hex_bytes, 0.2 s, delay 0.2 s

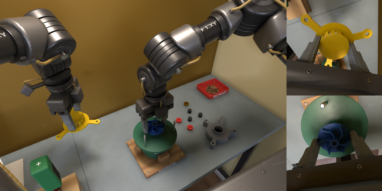R 19 483 413, 0 100 0, 88 0 48, 63. L -229 412 386, 0 100 0, 3 0 100, 55. Camera 1432, -3 65 76, 100 4 0

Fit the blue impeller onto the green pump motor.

80180184180080080083B800800800800800800967
